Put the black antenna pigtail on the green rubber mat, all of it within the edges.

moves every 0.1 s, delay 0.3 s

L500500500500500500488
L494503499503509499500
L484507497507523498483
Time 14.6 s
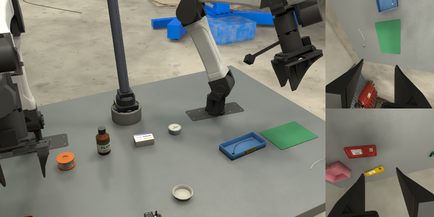C530 R428622379515592464592500539075 L590614464532592476497527596075

L475510489509538496500
L468512481509549493489
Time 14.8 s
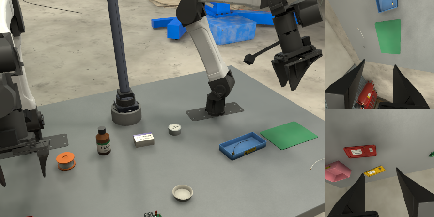C530 R428622379515592464592500539075 L589614464532592475498527596063

L464515475508554491500
L463517471505557490488
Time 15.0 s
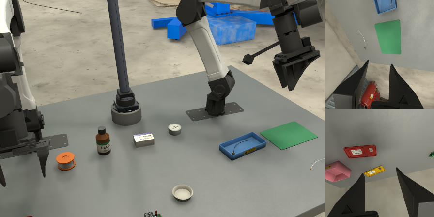C530 R428622379515592464592500539075 L587614462530592474511524596051

L464519468502559488500
L464520467500561487491
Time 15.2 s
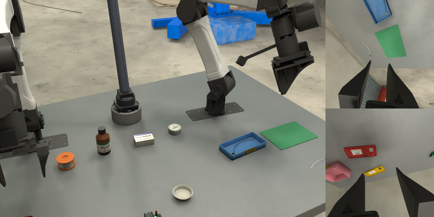C530 R428622379515592464592500539075 L581616458524592470535520591040

L464522467497562485500
L462522466494564484500
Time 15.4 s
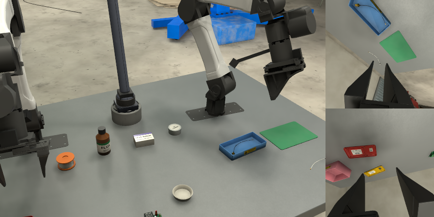C530 R428622379515592464592500539075 L575618453519592466560516578029

L461524469492563484500
L460527472491561485500
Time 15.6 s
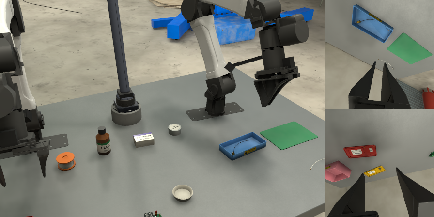C530 R428622379515592464592500539075 L569622449513592462581512557020

L463530479493553488500
L469534488497543491500
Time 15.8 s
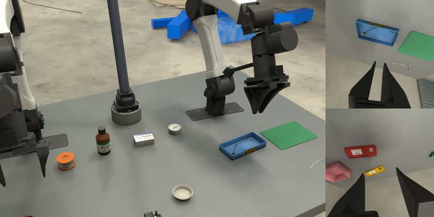C530 R428622379515592464592500539075 L563626445506590458595508530020

L479532494500530495500
L488527497503519498500
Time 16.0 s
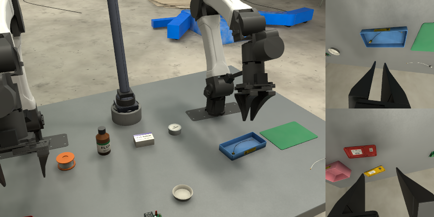C530 R428622379515592464592500539075 L556630443499589455600502502020

L495519498504510499500
hold
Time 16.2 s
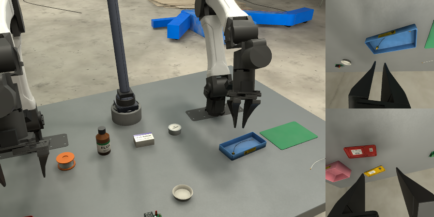C530 R428622379515592464592500539075 L552635442494590456599499485020

L498506497
hold
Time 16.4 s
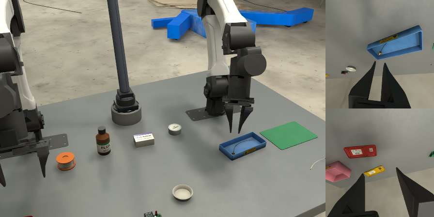C530 R428622379515592464592500539075 L551638442492591459598499479020

hold
L500508495501503499500
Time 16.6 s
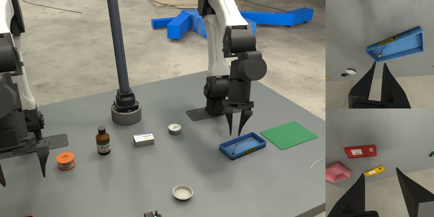C530 R428622379515592464592500539075 L551639442492591460598499478020

L504515489502503498500
L506522487504504497500
L506527488506504498500
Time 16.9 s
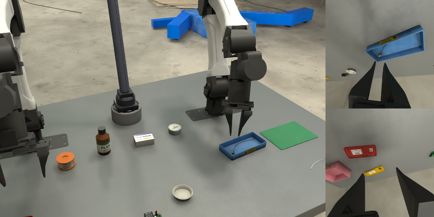C530 R428622379515592464592500539075 L551639442492591459597499478020

L505526491506503498500
L504524495506502499500
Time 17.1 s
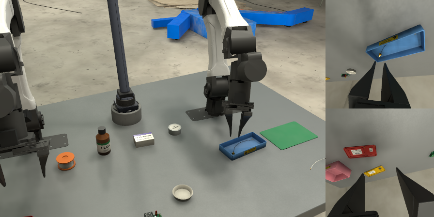C530 R428622379515592464592500539075 L551641441492592462597499477020

L502520498505501500500
L502516501504501500500
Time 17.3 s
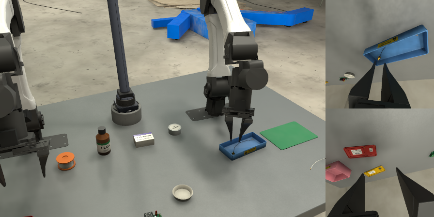C530 R428622379515592464592500539075 L552644440491593465597500476020

L501512502503501500500
hold
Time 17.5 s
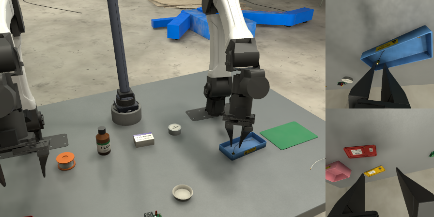C530 R428622379515592464592500539075 L552648439491595469597501475020

L501507502502501499500
hold
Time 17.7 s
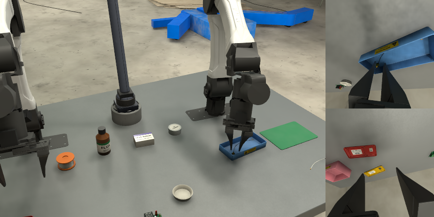C530 R428622379515592464592500539075 L552649439491595471597502475020

L501505502
L501506503
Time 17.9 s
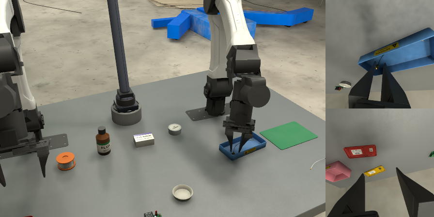C530 R428622379515592464592500539075 L552650439490595471597502475020

L501506503502501499481
hold
L501507504
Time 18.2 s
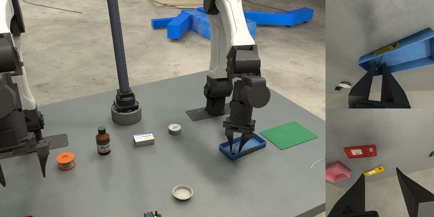C530 R428622379515592464592500539075 L552650439490595471597502475019

L500507505503501500500
hold
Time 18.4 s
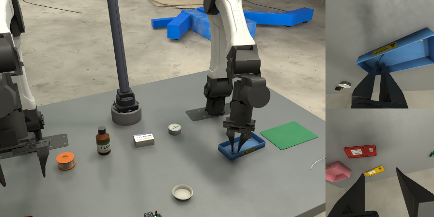C530 R428622379515592464592500539075 L552650439491595471597502475001

hold
L499495510504501501500
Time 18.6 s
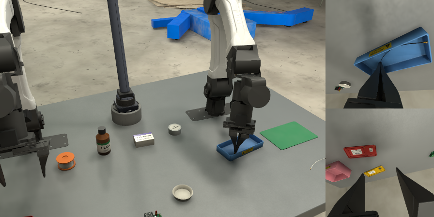C530 R428622379515592464592500539075 L552650439491595471597502475001

L498483515505501501500
L498470518506502502500
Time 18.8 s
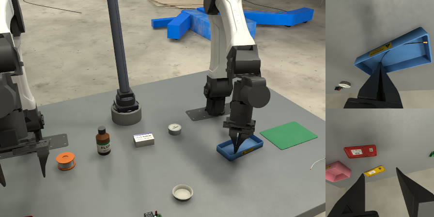C530 R428622379515592464592500539075 L552650439491595471597502475001

L498457517
L501448508501502501500
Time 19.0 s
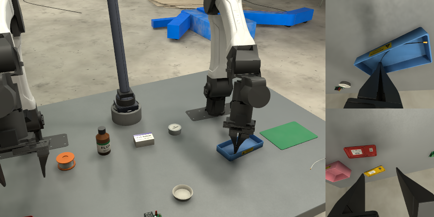C530 R428622379515592464592500539075 L553650439491596472597502475001

L503445503498502501500
L505450500497501501500
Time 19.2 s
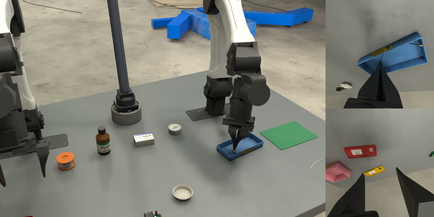C530 R428622379515592464592500539075 L552645442490596474597503475001

L505458500497501501500
L504472502
